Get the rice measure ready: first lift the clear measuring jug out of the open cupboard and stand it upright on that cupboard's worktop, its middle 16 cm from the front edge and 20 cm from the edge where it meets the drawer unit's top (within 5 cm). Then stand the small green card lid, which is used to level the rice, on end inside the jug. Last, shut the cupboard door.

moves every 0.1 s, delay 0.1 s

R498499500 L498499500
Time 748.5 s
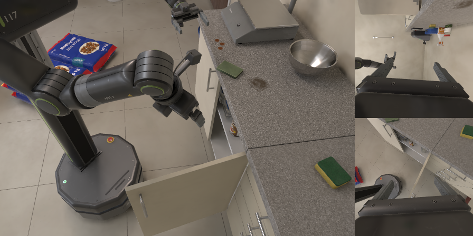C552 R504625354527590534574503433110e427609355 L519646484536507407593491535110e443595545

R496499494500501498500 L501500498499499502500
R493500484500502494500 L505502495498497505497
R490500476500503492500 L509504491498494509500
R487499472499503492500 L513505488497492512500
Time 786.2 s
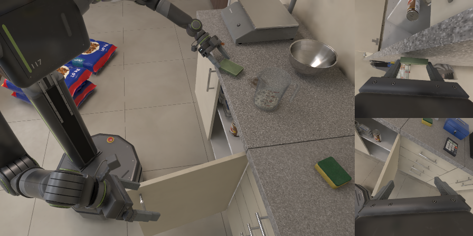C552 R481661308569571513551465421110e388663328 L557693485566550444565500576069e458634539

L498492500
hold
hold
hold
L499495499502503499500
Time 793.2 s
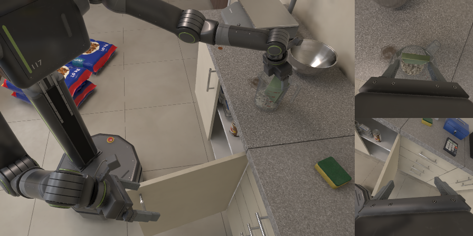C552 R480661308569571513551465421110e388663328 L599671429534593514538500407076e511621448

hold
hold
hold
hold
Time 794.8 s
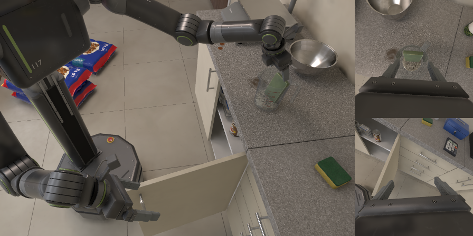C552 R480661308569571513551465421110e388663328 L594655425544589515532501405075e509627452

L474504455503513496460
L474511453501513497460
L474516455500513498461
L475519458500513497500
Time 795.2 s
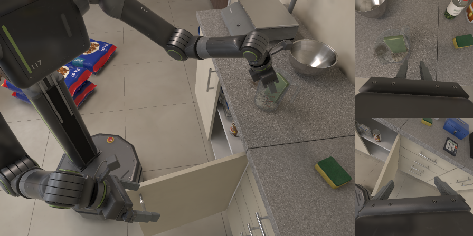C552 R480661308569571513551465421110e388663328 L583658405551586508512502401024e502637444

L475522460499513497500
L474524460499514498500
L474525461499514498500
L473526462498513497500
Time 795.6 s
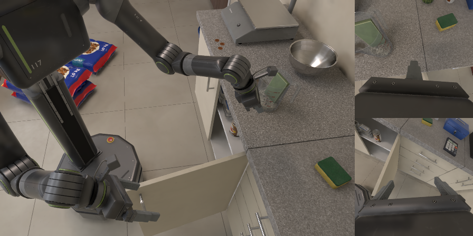C552 R480661308569571513551465421110e388663328 L572668387555584497491502400000e492647436

L472526463498513497500
L470526464498513498500
L470525464498513498500
L469525465498513498500
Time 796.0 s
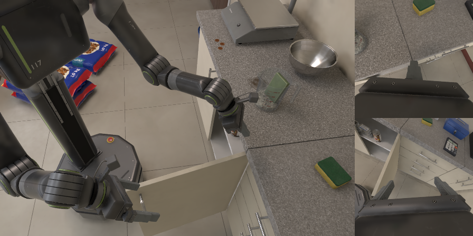C552 R480661308569571513551465421110e388663328 L559680370556581483471500404000e480655430

L468525466498513498500
L467525467498513497500
L467526467499513497500
L467528468499513498500
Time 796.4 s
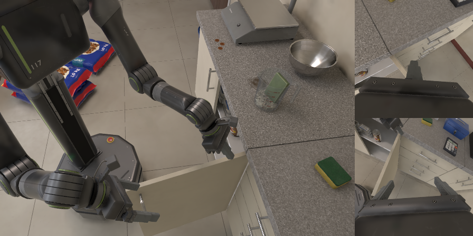C552 R480661308569571513551465421110e388663328 L545692354554579470453499412000e468661425

L469530471499514498500
L478538481499512497500
L487542491499508498500
L491539505500504500500
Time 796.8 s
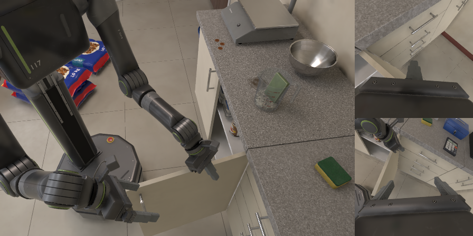C552 R480661308569571513551465421110e388663328 L534708343551576460437501422000e459663422

L491529517501502502500
L489515526502502503500
L487504531502502503500
L486501534503502503500
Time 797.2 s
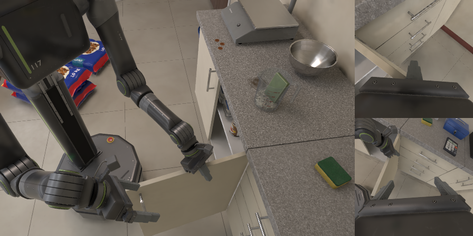C552 R480661308569571514551465421110e388663328 L530718350547578459434500425000e455667426

L484502538503501504500
L486501536502499503500
L488499535502497502500
L490499535502496502500
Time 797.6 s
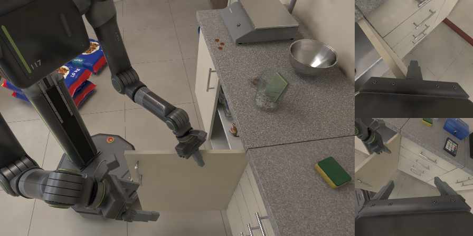C552 R480661308569571514551465421110e388663328 L523718366543582462434500425000e448674436

L492500535501495501500
L494500537500494500500
L496499539500493499500
L498500541499492499500
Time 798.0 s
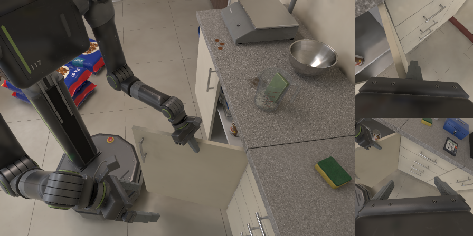C552 R480661308569571514551465421110e388663328 L520718381545583467440500420000e440678446

L501500542499491499500
L504500542499490498500
L507500542498490497500
L509500542498490496500
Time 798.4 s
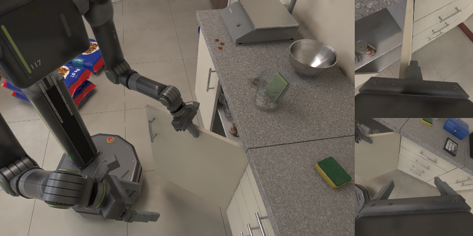C552 R480661308569571514551465421110e388663328 L521718399552581472452500412000e436681458

L511500542499490496500
L514499539498490496500
L516499537499491495500
L516499532499492495500
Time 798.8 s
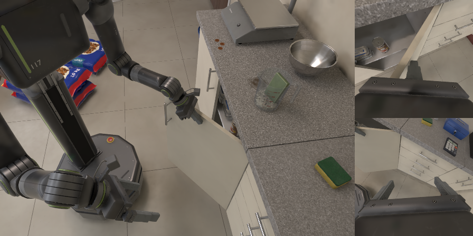C552 R480661308569571513551465421110e388663328 L527718417560577478466500406000e436681472

L516499528499493496500
L517500525499494497500
L518501523499495497500
L517501521499496496500
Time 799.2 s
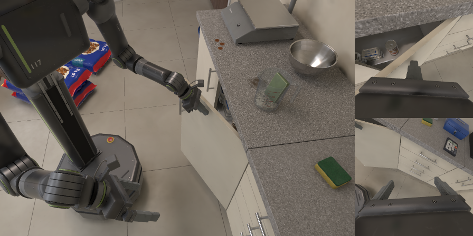C552 R480661308569571513551465421110e388663328 L535719429566573484476500403000e439680482

L516501519499496496500
L516501517500497497500
L517501515500498498500
L516502513500498498500
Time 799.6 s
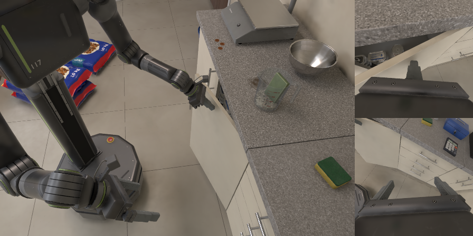C552 R480661308569571513551465421110e388663328 L543719437571570486481500402000e444678488

L514502511500498498500
L513501510500499498500
L513501509499499498500
L513502509499499498500
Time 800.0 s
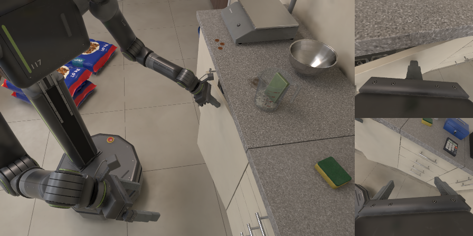C552 R480661308569571513551465421110e388663328 L550721442573568488483500401000e449676490

L513502508500499498500
L512501507
L510500507500500499500
L505500504
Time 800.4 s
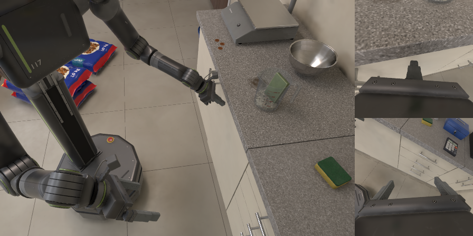C552 R480661308569571513551465421110e388663328 L556722445574566488484500401000e454674491

L501499501
hold
hold
hold
hold
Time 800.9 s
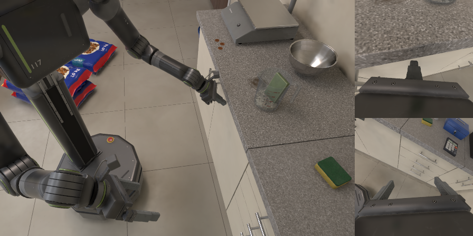C552 R480661308569571513551465421110e388663328 L557722446575566488484500401000e455674491

hold
L500500499
hold
hold
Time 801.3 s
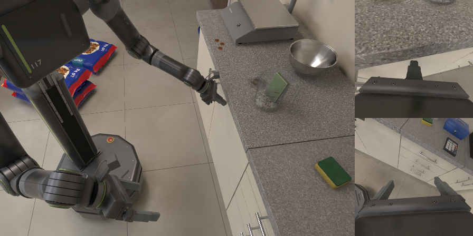C552 R480661308569571513551465421110e388663328 L557722446575566488484500401000e455674491

hold
L491495500500500499518
L482492500500500499540
L473489501500500500540
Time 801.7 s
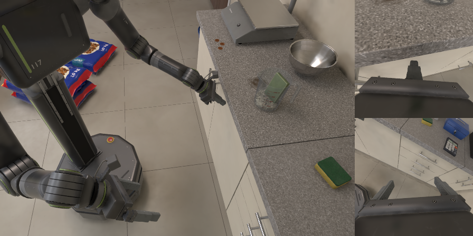C552 R481661308569571513551465421110e388663328 L555721446575565488484500401000e454674492

L467486500500500500540
L467486500500500500540
L470487500500500500540
L477490500500500500540
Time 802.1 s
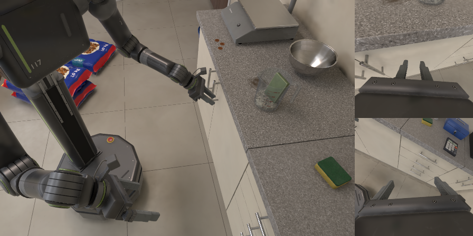C552 R480661308569571513551465421110e388663328 L541716446575565488484500401039e443675496

L485494500500500500540
L493497500500500500529
hold
hold
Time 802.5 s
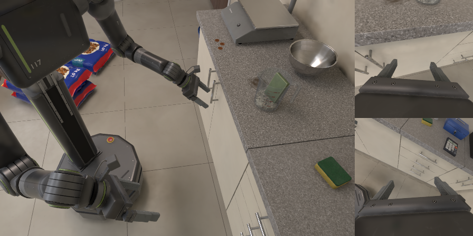C552 R480661308569571513551465421110e388663328 L536713446575565488484500401090e437676497

hold
hold
hold
hold
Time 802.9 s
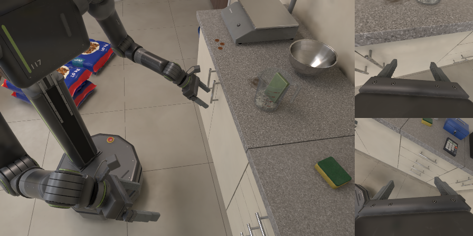C552 R480661308569571513551465421110e388663328 L536713446575565488484500401090e437676497

hold
hold
hold
hold
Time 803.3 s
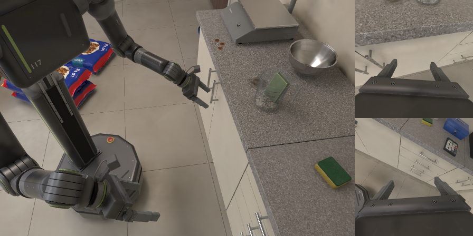C552 R480661308569571513551465421110e388663328 L536713446575565488484500401090e437676497

done
